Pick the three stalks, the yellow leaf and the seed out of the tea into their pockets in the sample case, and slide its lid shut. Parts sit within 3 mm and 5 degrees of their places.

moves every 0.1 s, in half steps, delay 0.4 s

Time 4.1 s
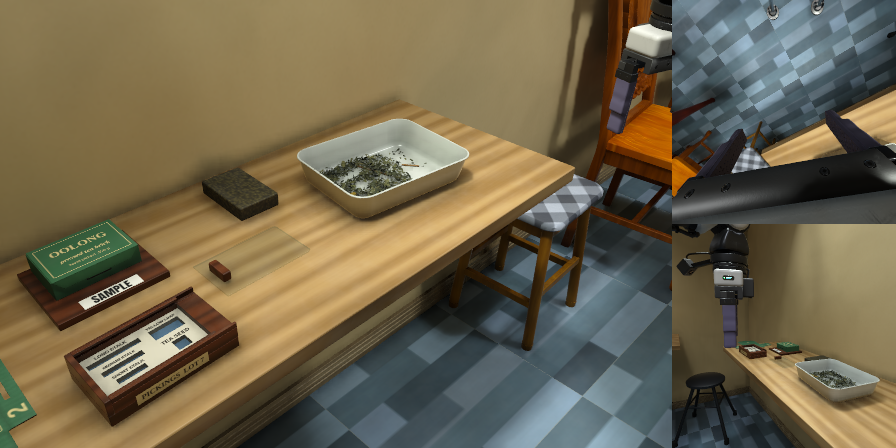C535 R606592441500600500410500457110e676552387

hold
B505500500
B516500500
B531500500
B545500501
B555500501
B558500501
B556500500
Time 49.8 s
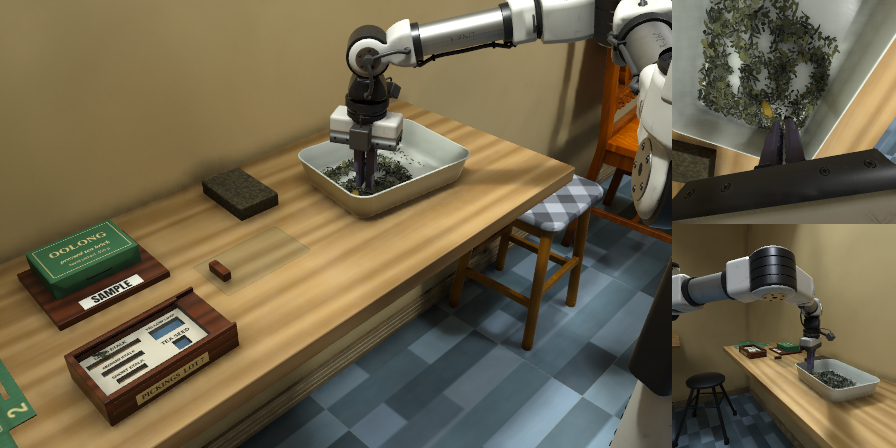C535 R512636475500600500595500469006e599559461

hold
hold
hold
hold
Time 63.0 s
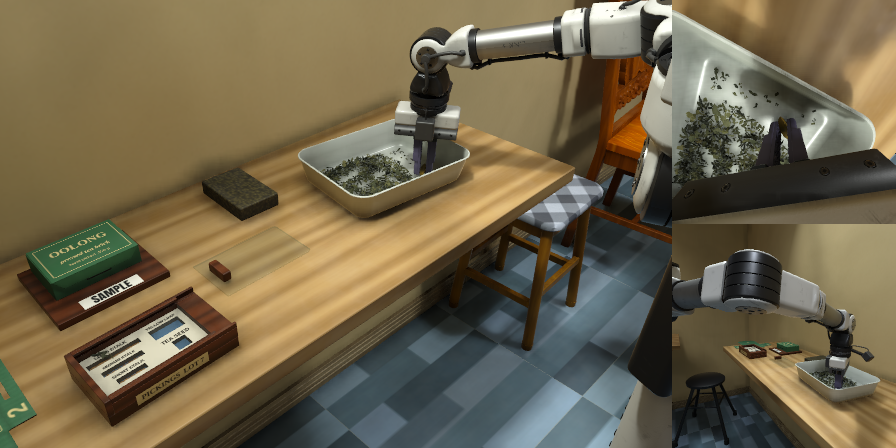C535 R540645501500600500597500476011e617565458

R500500500500500500513
hold
hold
hold
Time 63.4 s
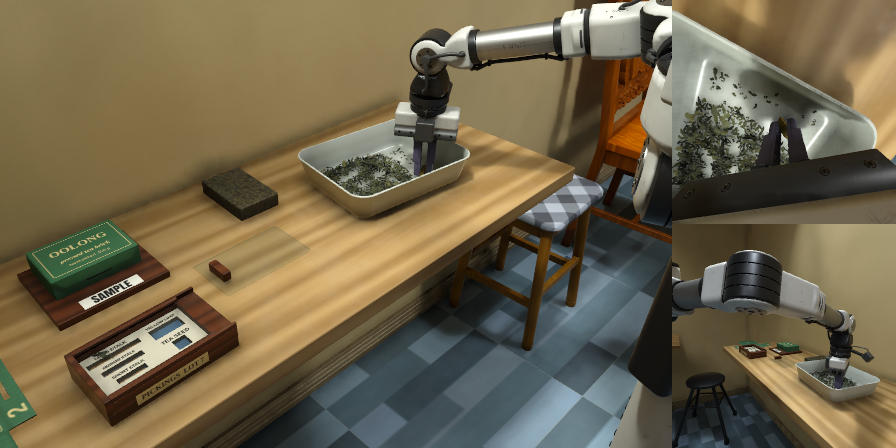C535 R540646501500600500597500476011e617565458

hold
hold
hold
R500496500
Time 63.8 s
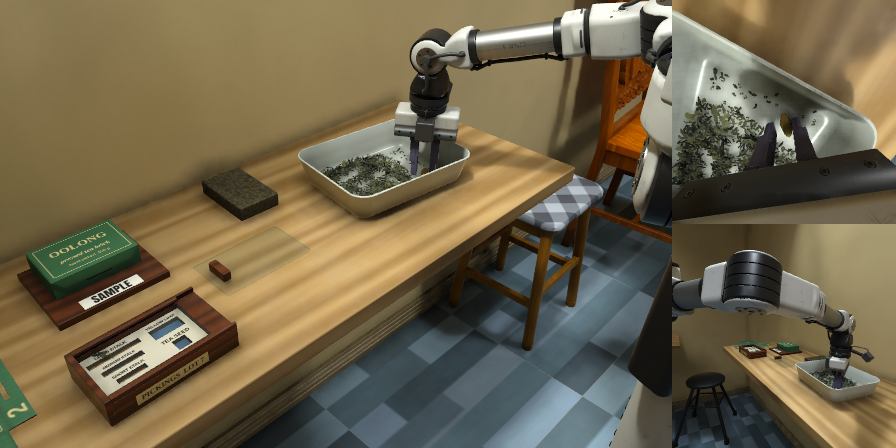C535 R540646501500600500597500476024e617565458

R500492500
R500490500
R500492500
R500494500
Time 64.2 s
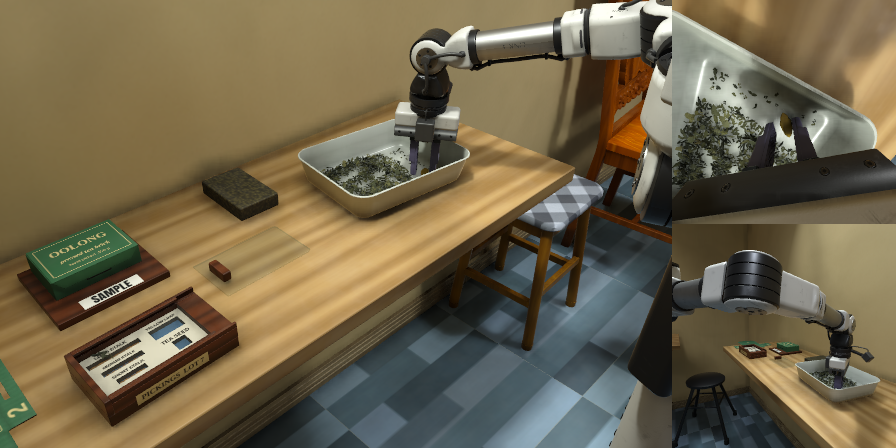C535 R540646501500600500597500476024e617565458

R500496500
hold
hold
hold
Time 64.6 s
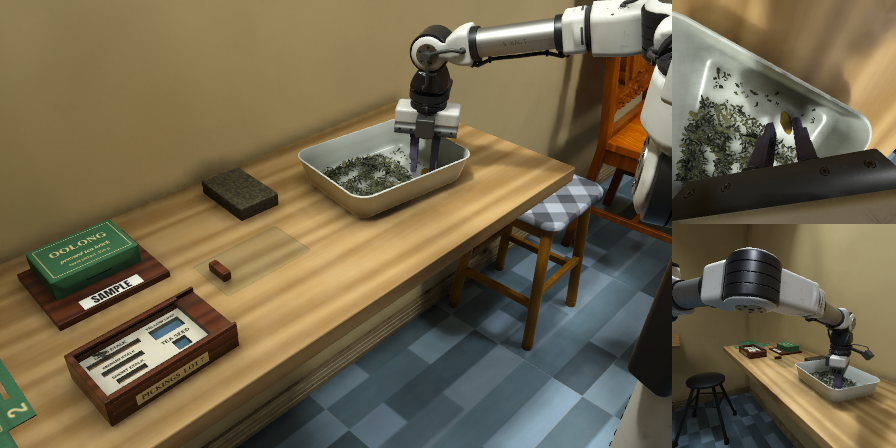C535 R540644501500600500597500476024e617564458

hold
hold
hold
hold
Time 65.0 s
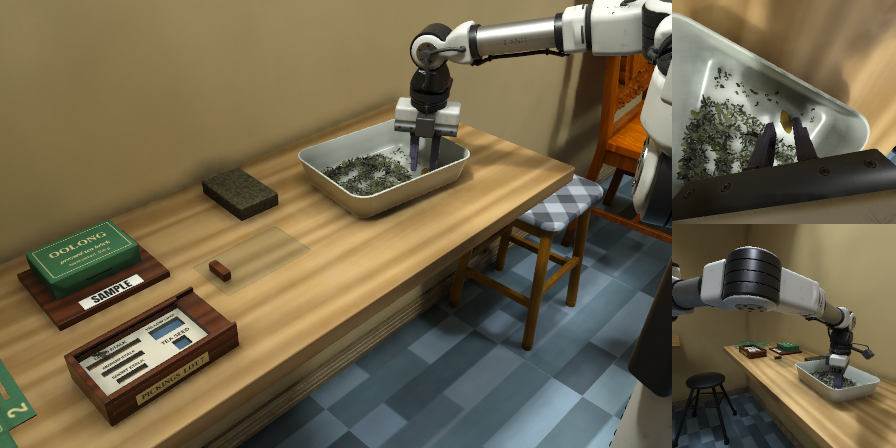C535 R540644501500600500597500476024e617564458

hold
hold
R503500501500498500494
R507502501
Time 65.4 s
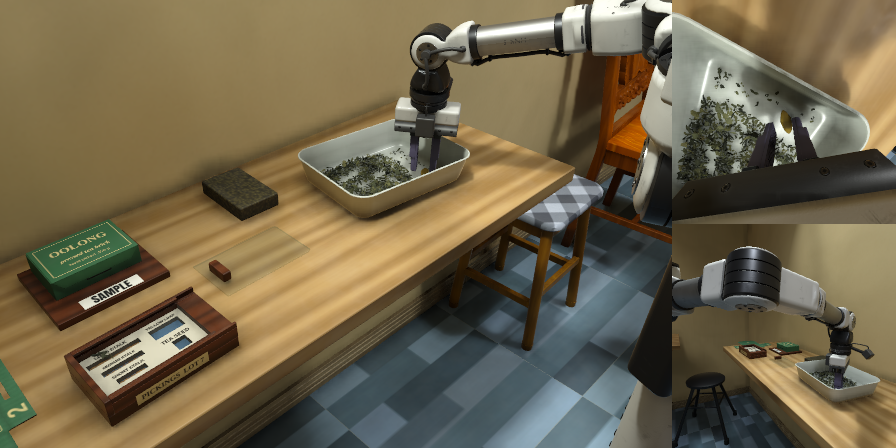C535 R540644501500600500597500476024e617564458

R507508501500498500500
R504512500500498500500
R502510499
R500506500
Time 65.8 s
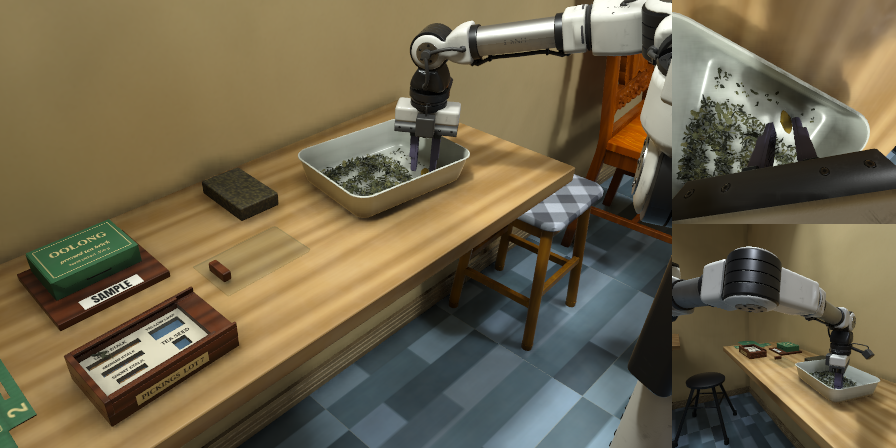C535 R540644501500600500597500477024e617564458

hold
R500502500
hold
hold
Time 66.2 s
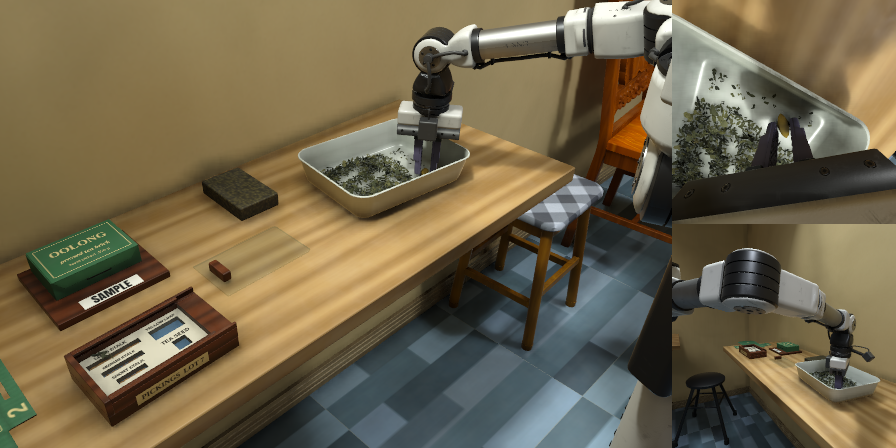C535 R541645501500600500598500478018e618565457

hold
R500500500500500500497
R500500500500500500496
hold
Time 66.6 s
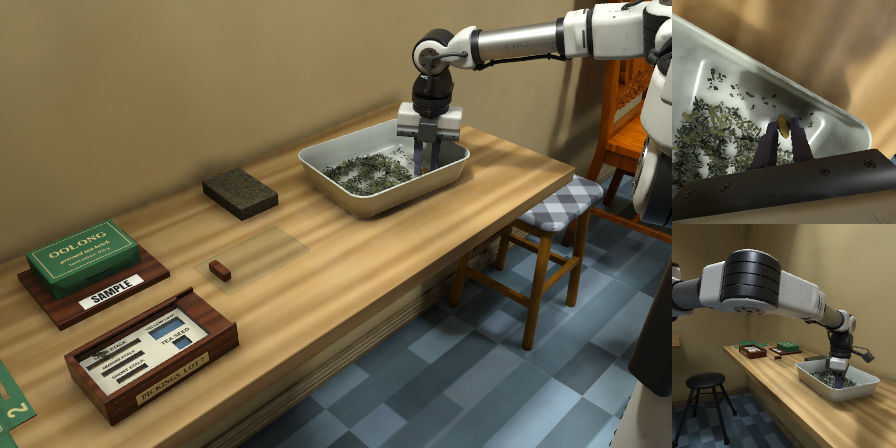C535 R541646501500600500598500478018e617565457

hold
R500500500500500500497
hold
hold
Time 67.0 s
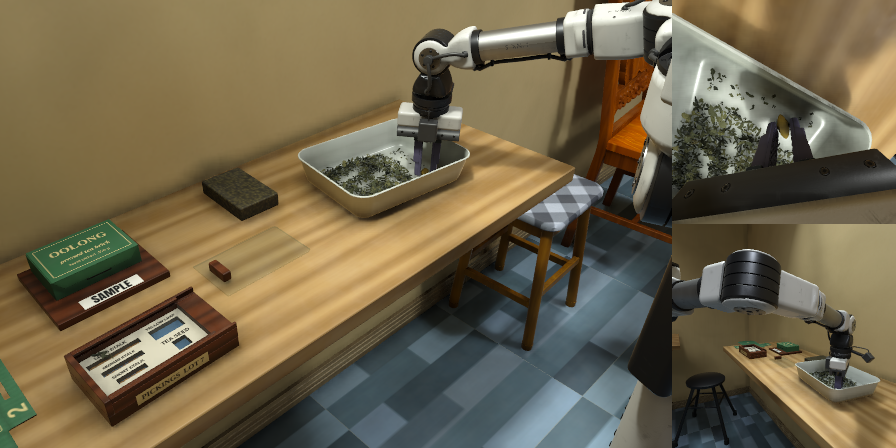C535 R541646501500600500598500478018e618565457

R500500500500500500496
R500500500500500500508
hold
hold
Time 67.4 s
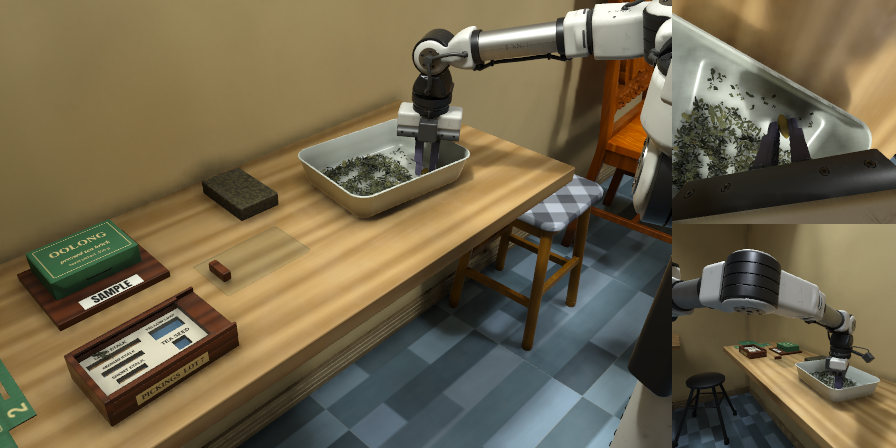C535 R541646501500600500598500478014e618565457

hold
hold
hold
hold
hold
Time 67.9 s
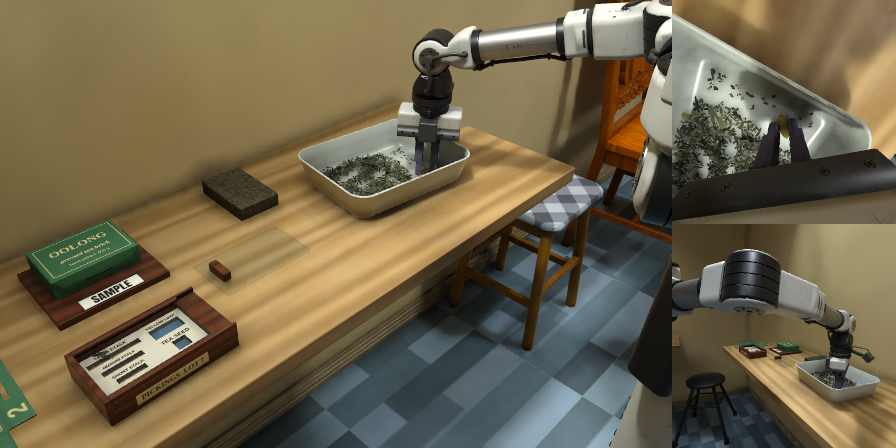C535 R541646501500600500598500478014e617565457

hold
hold
R500488500
R500472500
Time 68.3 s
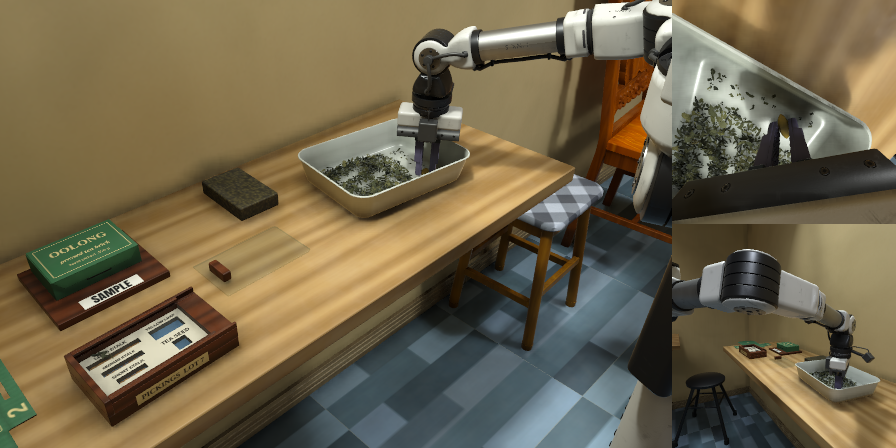C535 R541646501500600500598500478014e618565457

R500450500
R495432496
R476416477500504500500
R452414453499508498500
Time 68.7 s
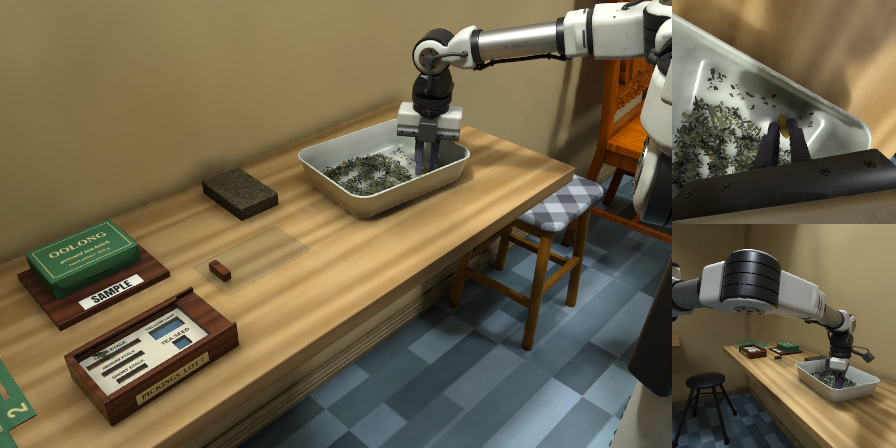C535 R541645501500600500598500478014e618565457

R428440430499510498500
R413474413498512501500
R406496405498514501500
R406500405500516500500
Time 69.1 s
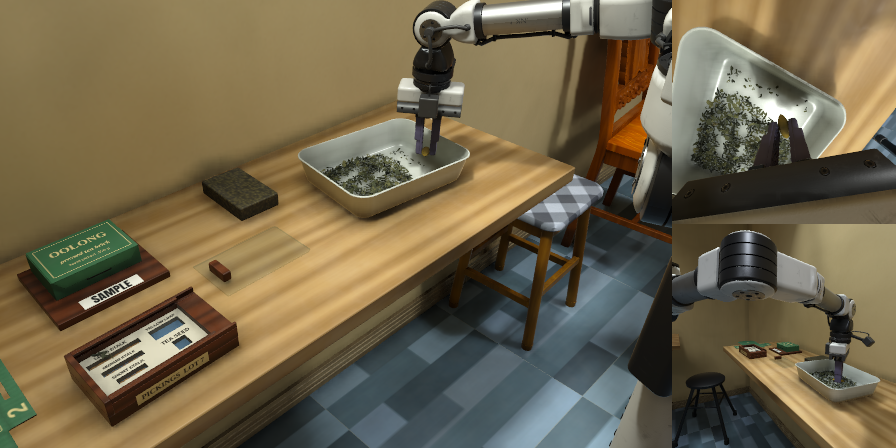C535 R539632499500600500597500477014e618557456

R404500406500516500500
R403500404498514501500
R405502403498514501500
R405500403500514500500
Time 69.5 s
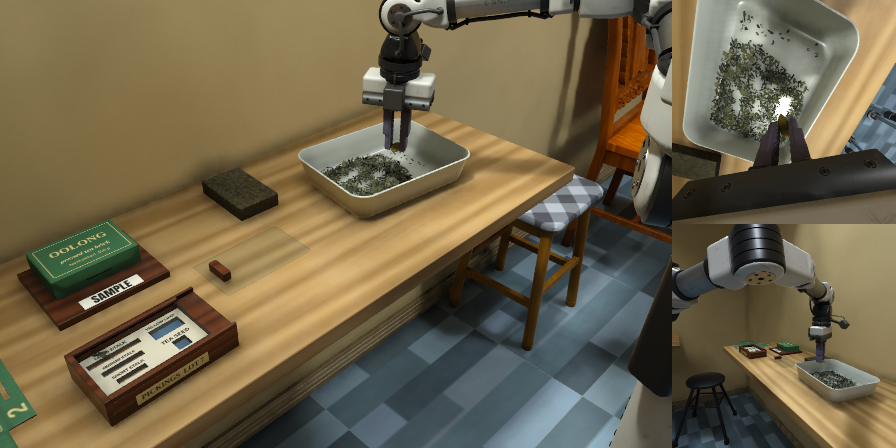C535 R523624482500600500595500469014e608551458

R406500405501514502500e405504501
R404500406499514503500e404502495
R404500406498516501500e398502487
R405498403500516500500
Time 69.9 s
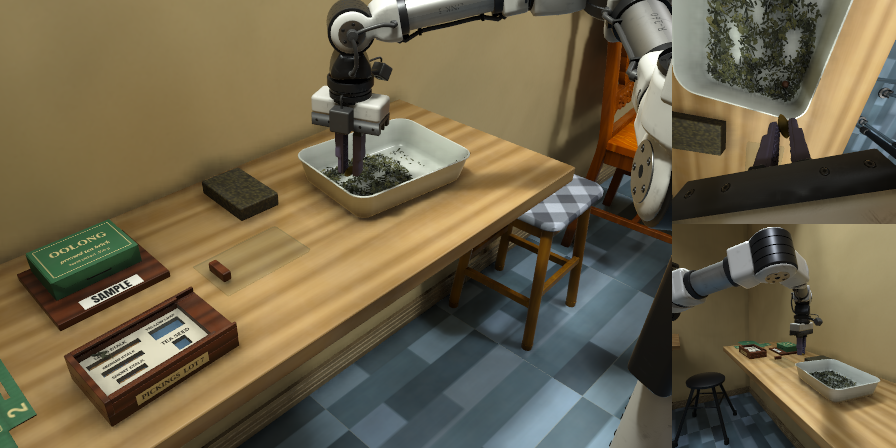C535 R503624462501600500591499458014e591548460

R405500403500514500500
R406500405501514502500
R406500405501514502500
R406500405499514503500
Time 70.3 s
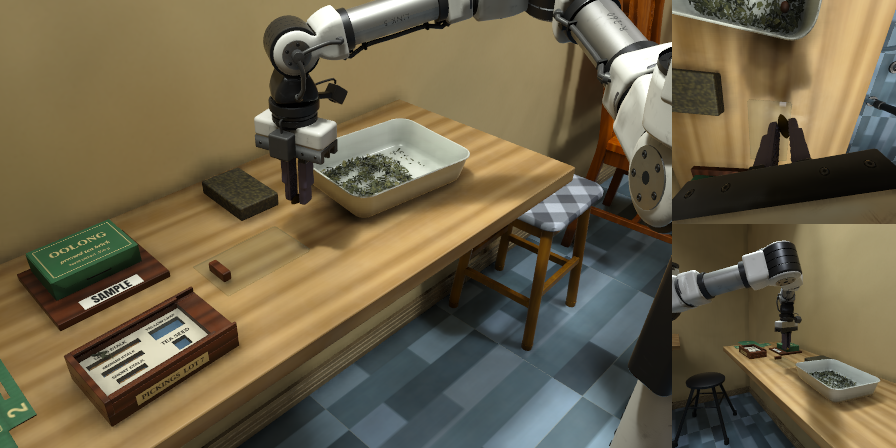C535 R483624441500600500586500449014e570548458

R407500407498514501500
R412502411500514500500
R421510420500512500500
R436520435501510502500
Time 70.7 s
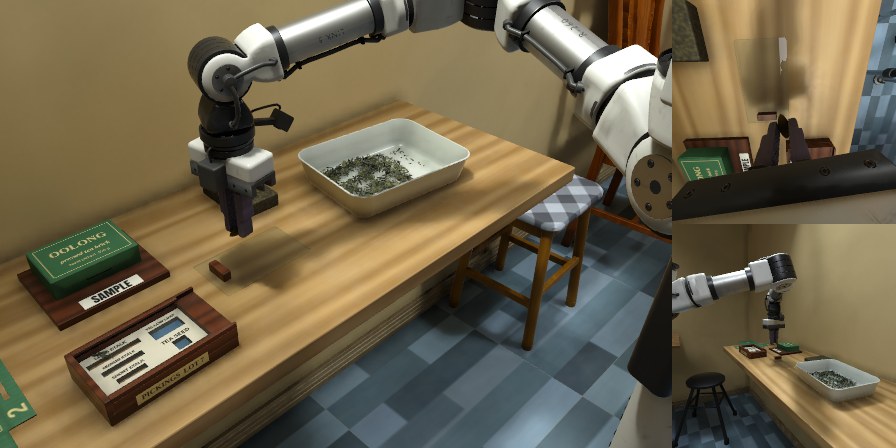C535 R463624421501600500580500440014e547549450

R458536459501508502500
R478546480
R492540493498502501500
R499526498498502501500
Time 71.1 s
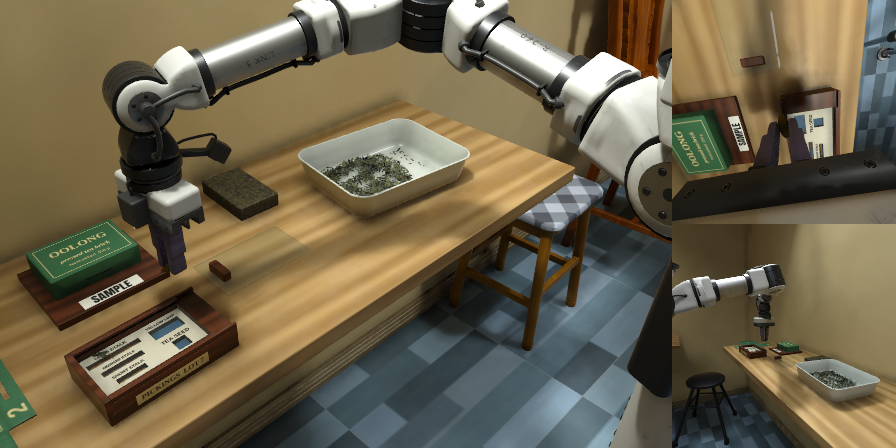C535 R445625402501600500573499432014e526552437

R501514502
hold
hold
R500500500
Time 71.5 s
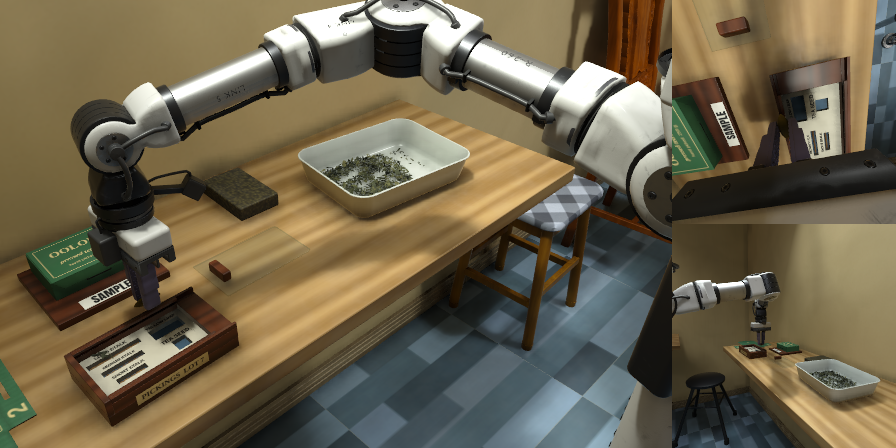C535 R439633396501600500571499429014e520557432

hold
hold
hold
hold
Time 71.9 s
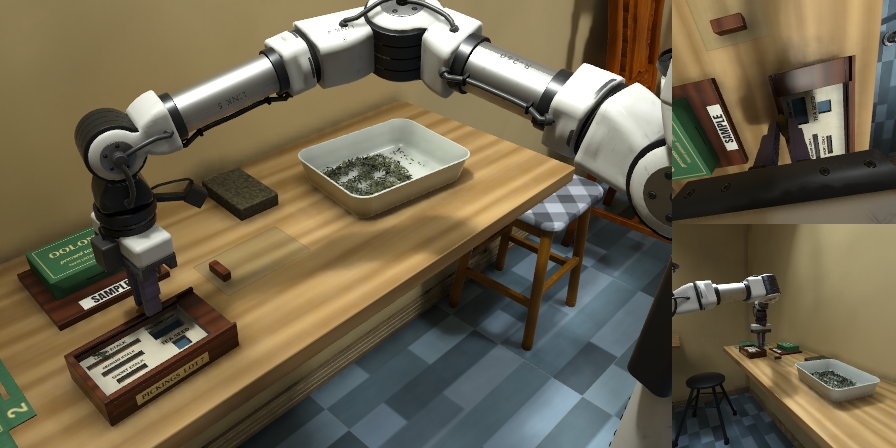C535 R439635396500600499570499429014e520558432

hold
hold
hold
hold
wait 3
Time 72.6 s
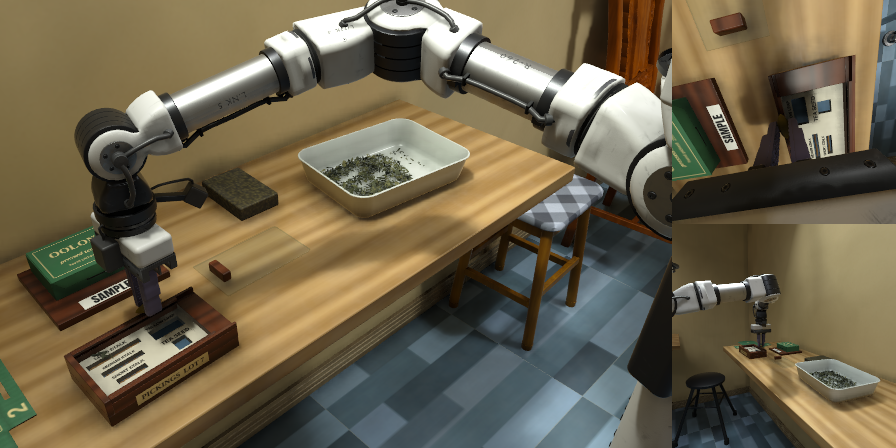C535 R439635396500600500570499429014e520558432

hold
hold
hold
hold
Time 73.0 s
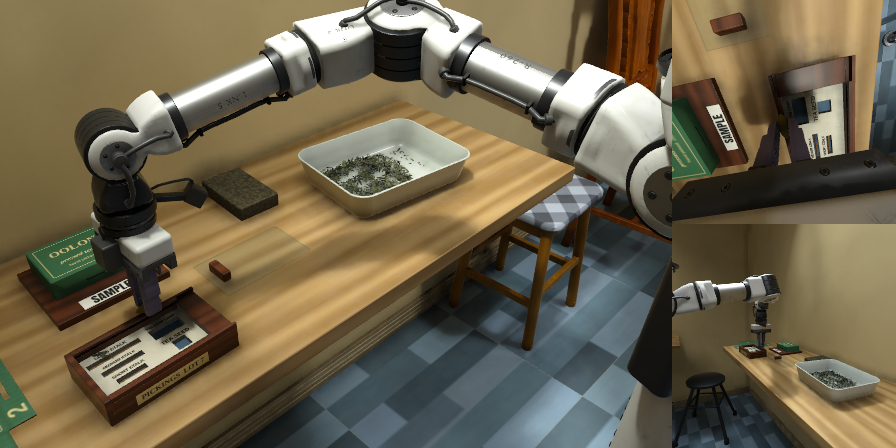C535 R439635396500600500570499429014e520558432

hold
hold
hold
hold
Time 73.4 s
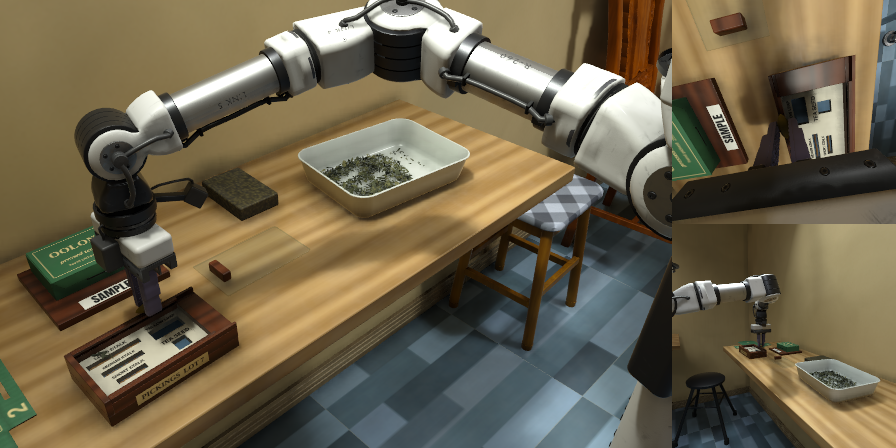C535 R439635396500600500570499429014e520558432

hold
hold
hold
hold
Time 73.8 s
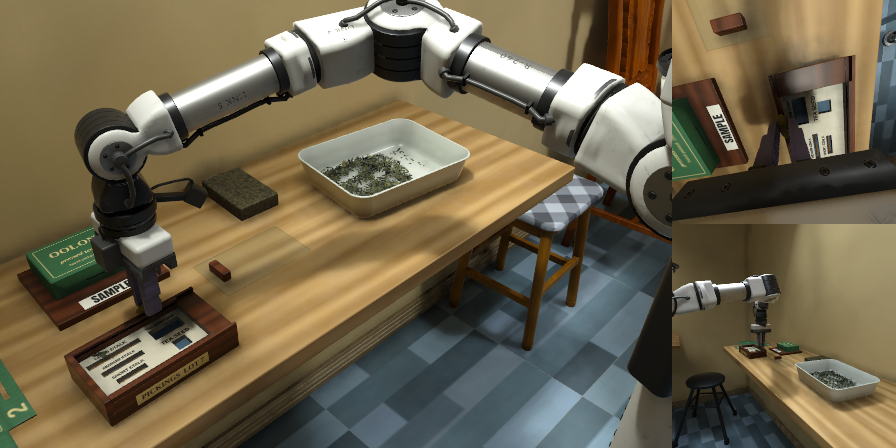C535 R439635396500600500570499429014e520558432

hold
hold
hold
hold
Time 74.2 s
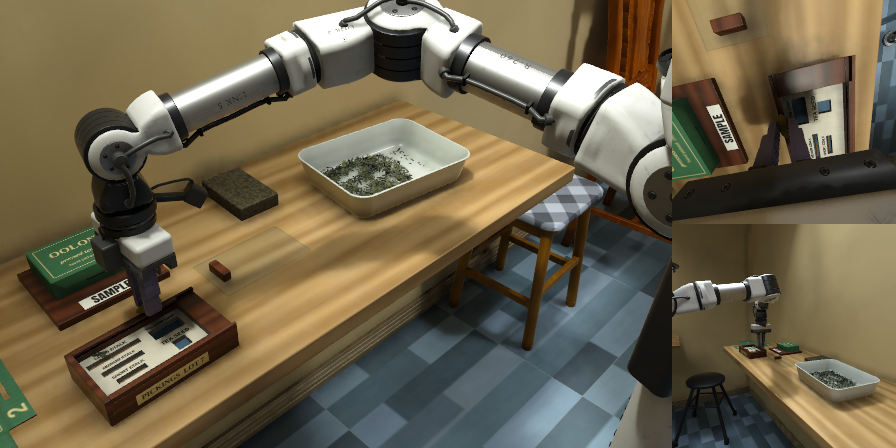C535 R439635396500600500570499429014e520558432

hold
hold
hold
hold
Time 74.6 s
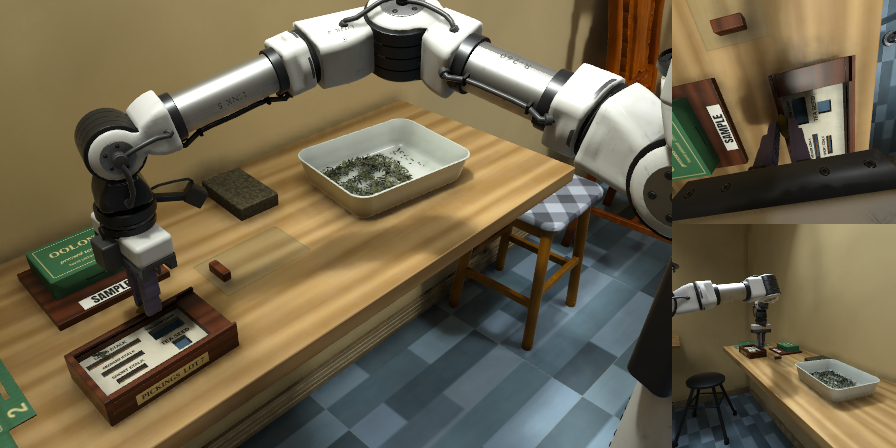C535 R439635396500600500570499429014e520558432

hold
hold
hold
hold
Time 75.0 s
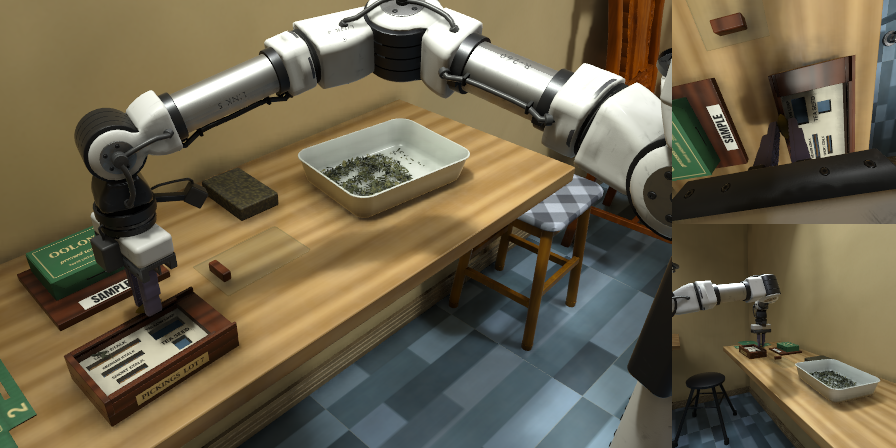C535 R439635396500600500570499429014e520558432

hold
R508504494
R517508489
R524512485
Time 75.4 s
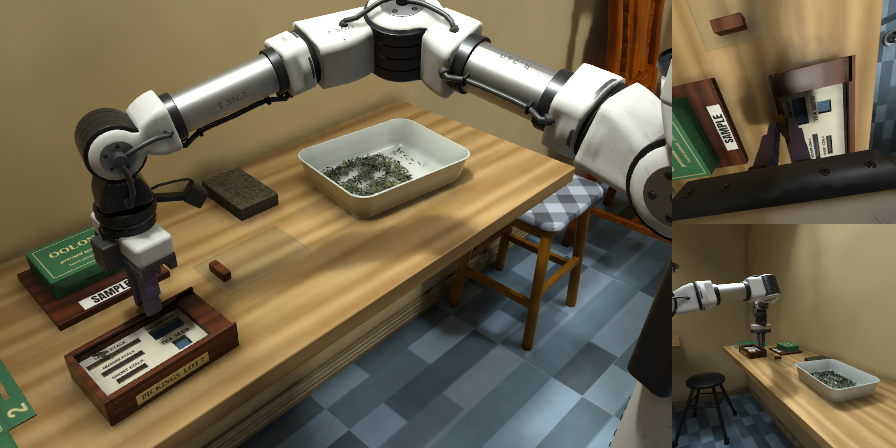C535 R439635396500600500570499429014e520558432

R526514481
R519518485
R511526492502500499500
R506530494
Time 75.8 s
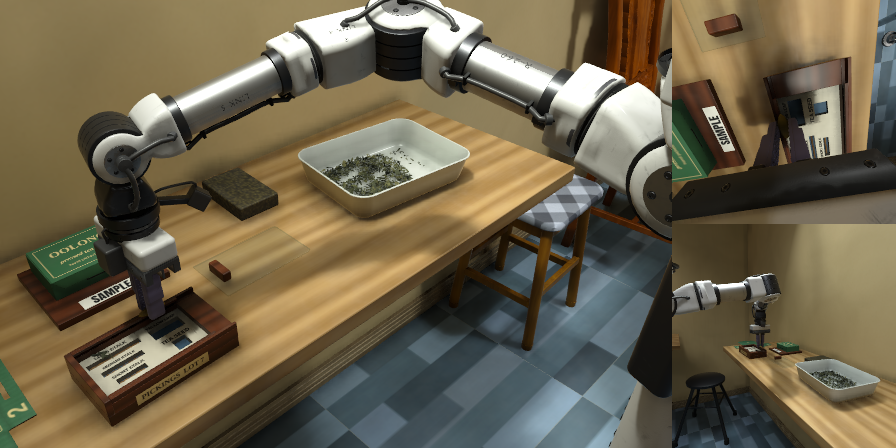C535 R440635395500600500570500429014e520558433

R507532496
R507534496
hold
R506534494494500494500
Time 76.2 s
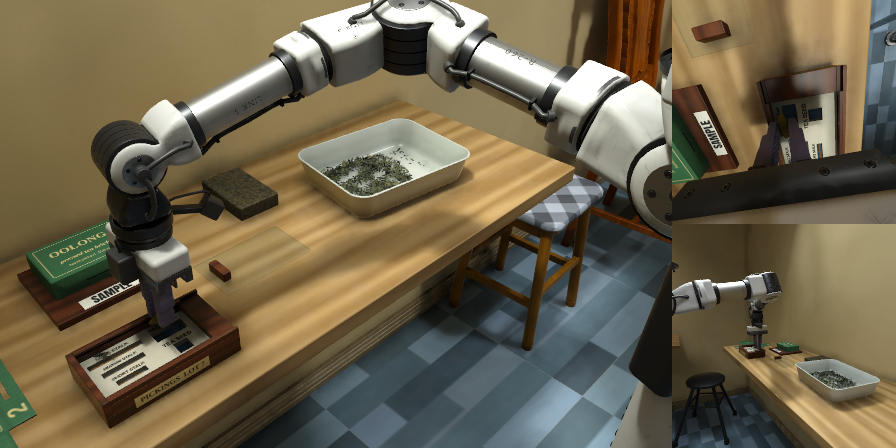C535 R443636393498600502570503429014e522556434

hold
hold
R505524497
R504516498
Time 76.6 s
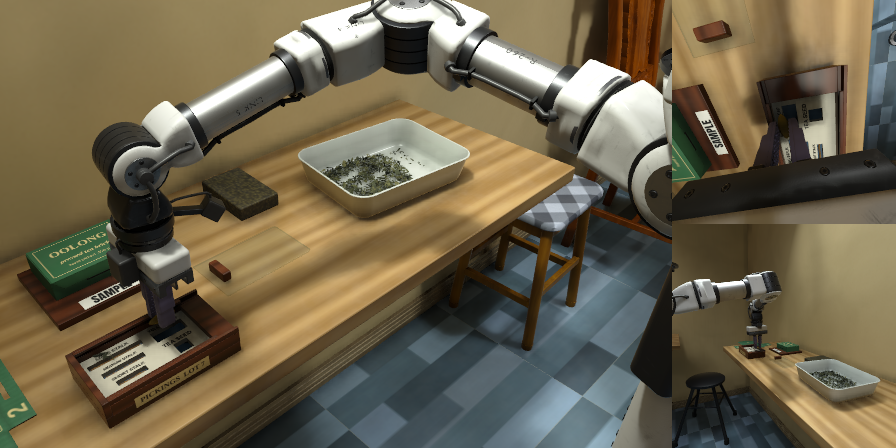C535 R443636393497600503570504429014e522556434

R504508498
R504500498
R504494498
R504490498
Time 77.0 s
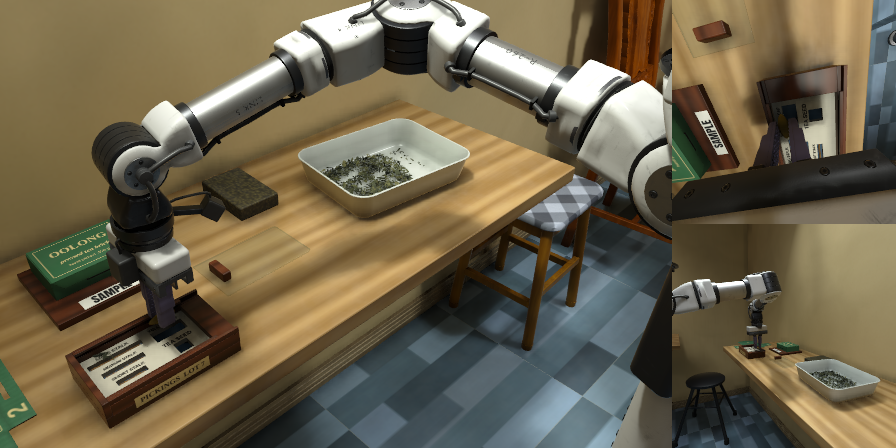C535 R443636393498600502570503429014e522556434

R502492499
R501496497
R501498497
hold
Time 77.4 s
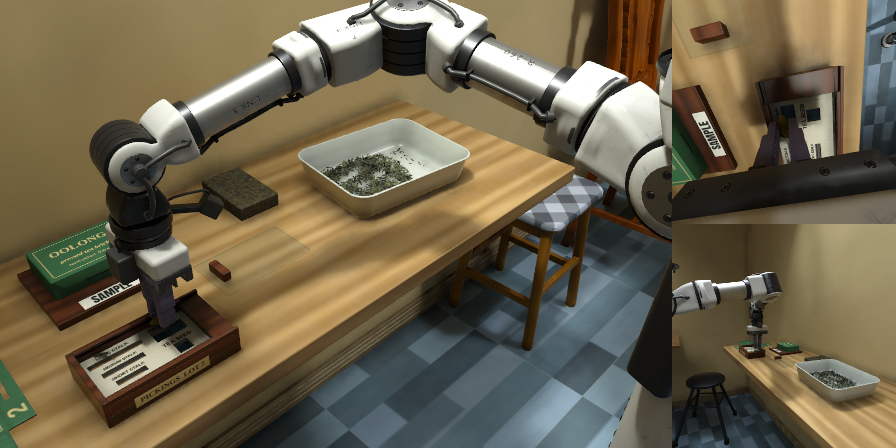C535 R444636392500600500570500429014e522556434

hold
hold
hold
hold
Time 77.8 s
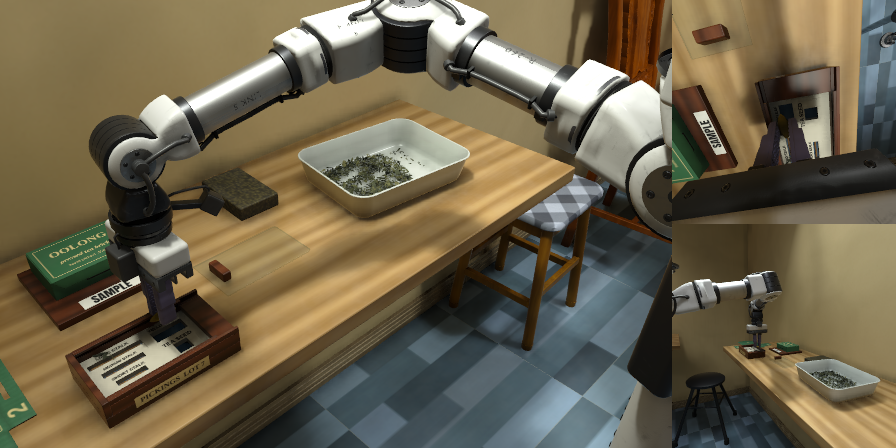C535 R444635392500600500570500429014e522556434

hold
hold
hold
hold
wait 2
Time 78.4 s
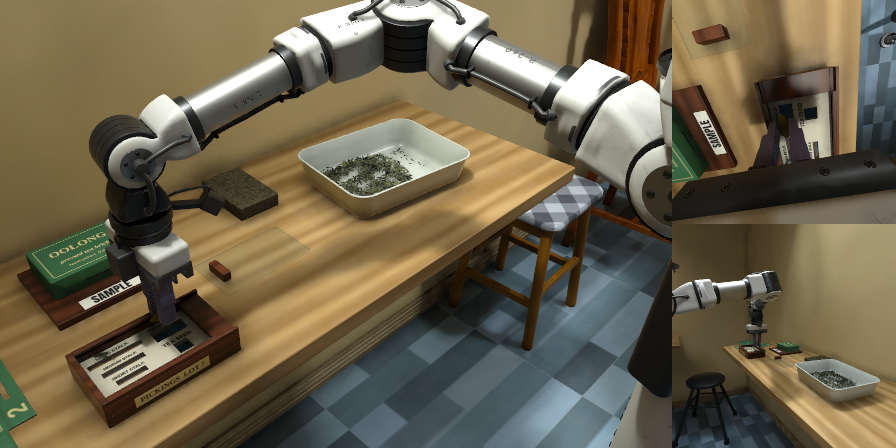C535 R444635392500600500570500429014e522556434

hold
hold
hold
hold
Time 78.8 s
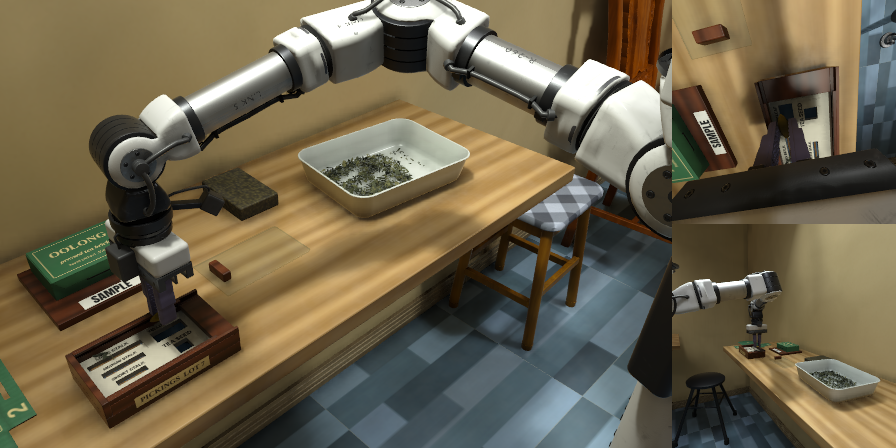C535 R444635392500600500570500429014e522556434

hold
hold
hold
hold
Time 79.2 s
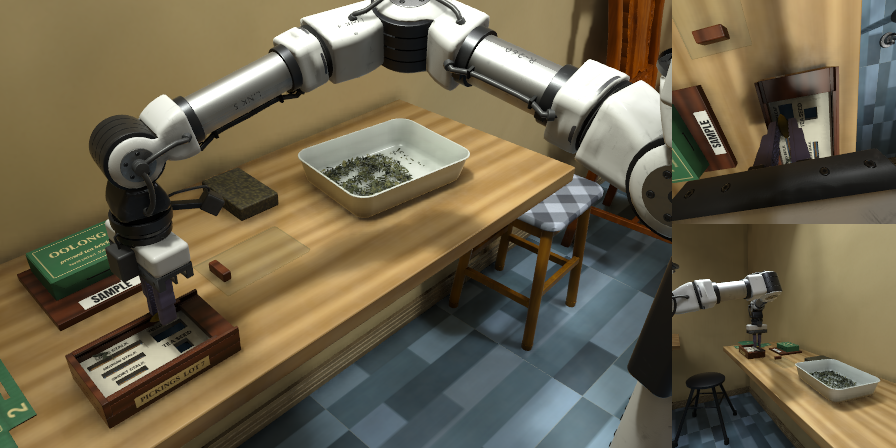C535 R444635392500600500570500429014e522556434

hold
hold
hold
hold
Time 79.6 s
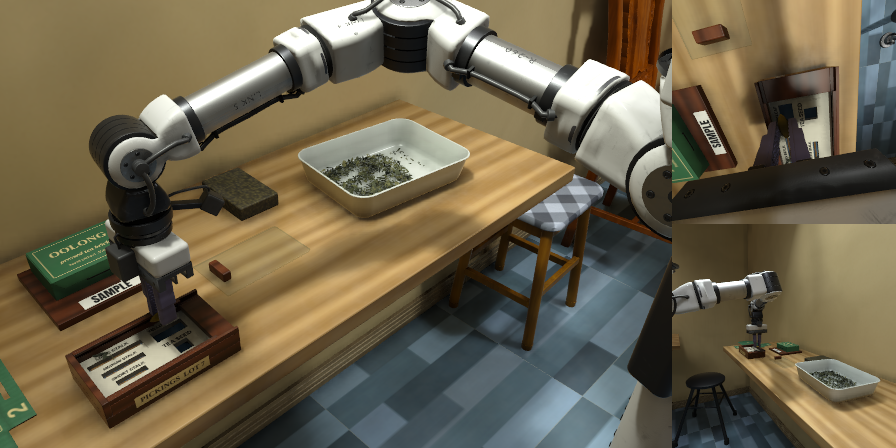C535 R444635392500600500570500429014e522556434

hold
hold
hold
hold
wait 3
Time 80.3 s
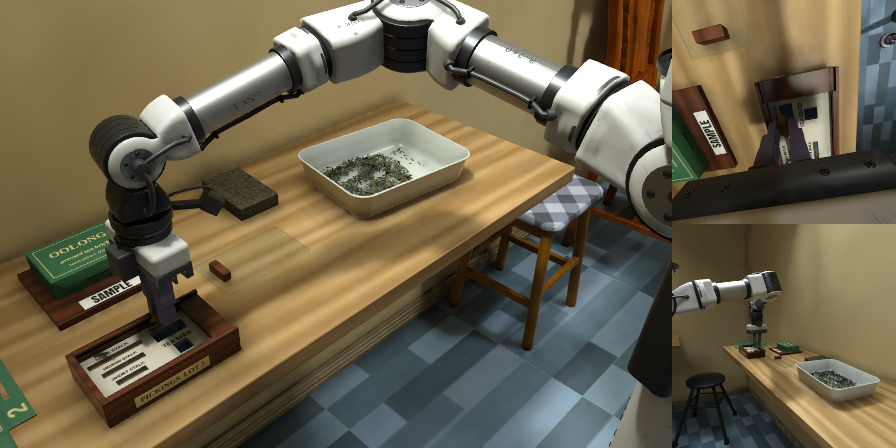C535 R444635392500600500570500429014e522556434

hold
hold
hold
hold
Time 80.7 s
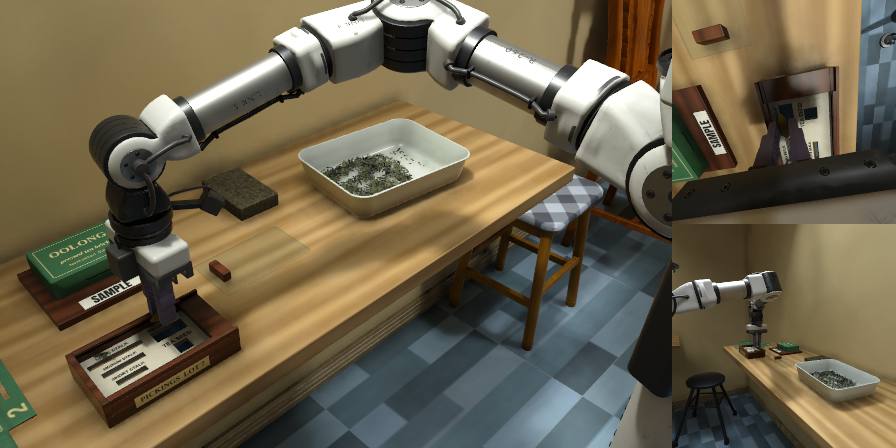C535 R444635392500600500570500429014e522556434

hold
hold
R503502496500506500500e501488497
R506506494500510500500e501476493
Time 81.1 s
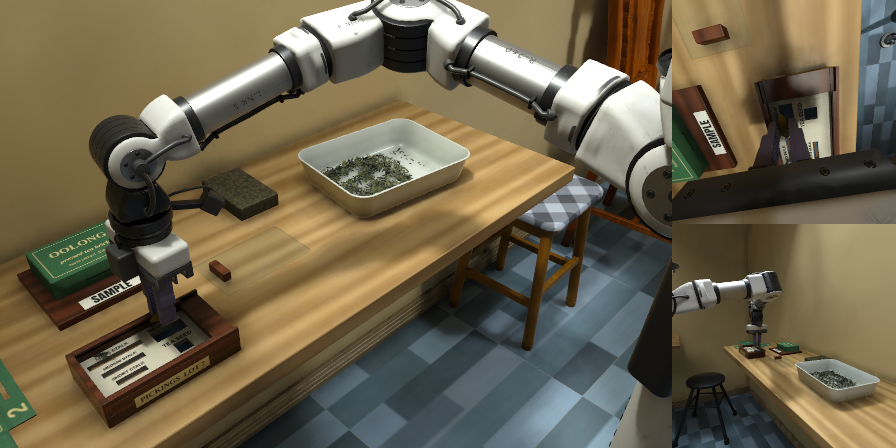C535 R444635392500600500570500429014e522556434

R506512494e499484494
R504518498e498496496
R500520500e497506499
R500518500e496504497
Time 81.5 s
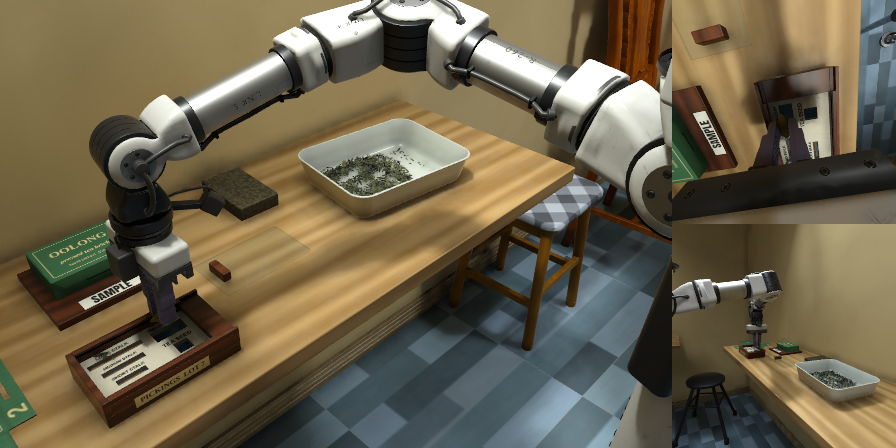C535 R445635392500600500569500428014e522555434

R500516500
R500512500
hold
hold
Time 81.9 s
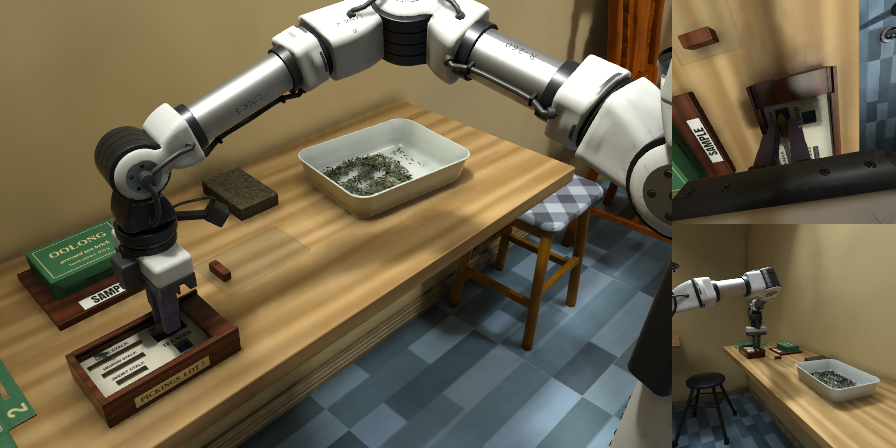C535 R445638391500600500567500426014e521553433

hold
hold
hold
hold
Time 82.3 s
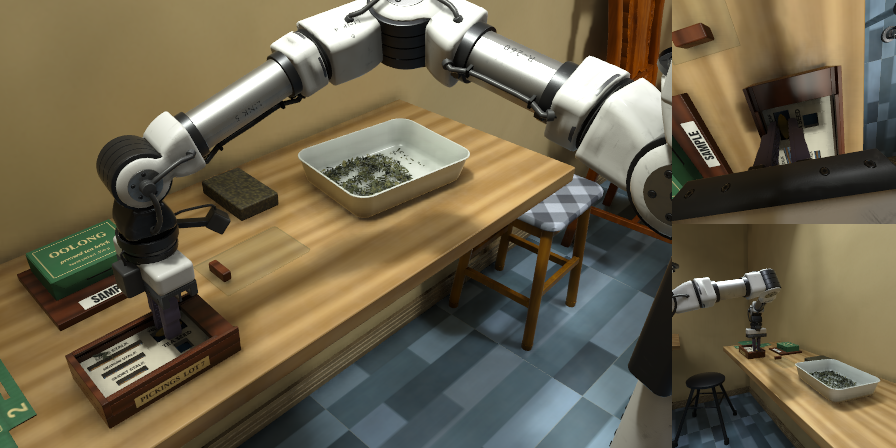C535 R445640391500600500567500426014e521554433

hold
R500502500500500500510
R500502500500500500506
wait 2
R502500499
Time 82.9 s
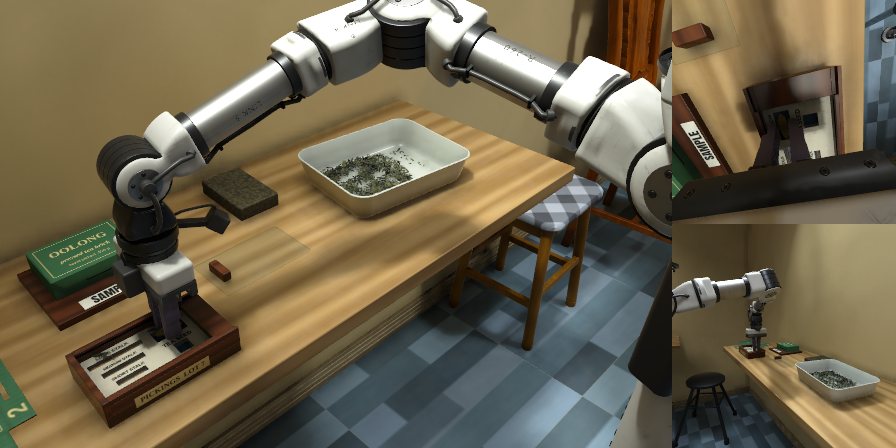C535 R445640391500600500567500426014e521554433

R498490501
R499474503
R506448506500496500500
R517430518500492500500
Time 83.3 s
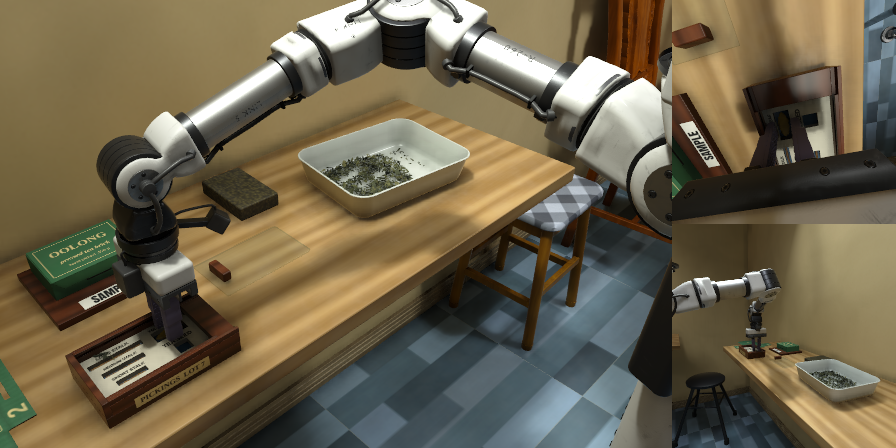C535 R446640391500600500567500426020e521554433

R540434545500484500500
R560448570500478500500
R577472588500476500500
R582490594500476500500
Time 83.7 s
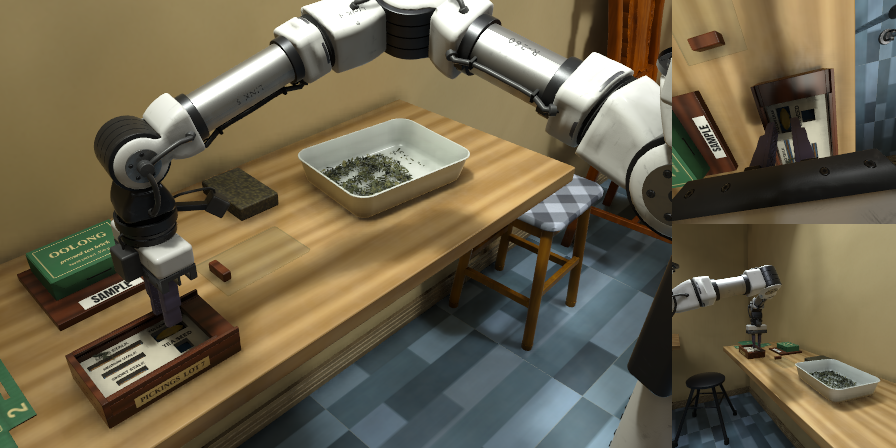C535 R446633392500600500568500427020e522551433

R583500596500474500500
R585502595499474498500e600516555
R585502595499474498500e604530553
R586502597499474498500e604522542
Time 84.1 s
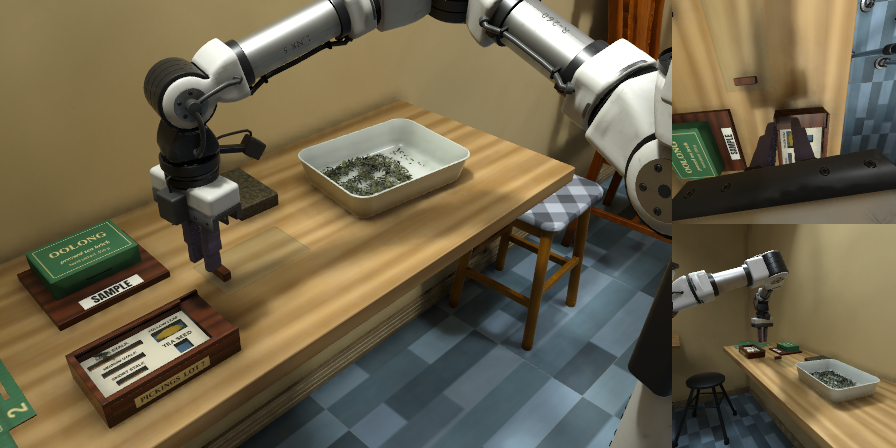C535 R459624407499600500579500438020e537543442

R583500596502476499500e604508528
R583500596502476499500
R583500596502474499500
R583500596500474500500
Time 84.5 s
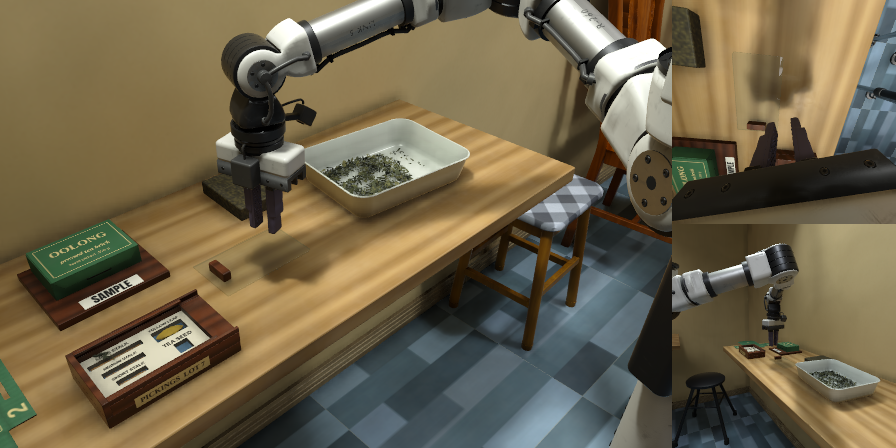C535 R477624428500600499589500455020e559545454

R581502593500476500500
R579506587499478498500
R564522572501480497500
R548540556502482499500
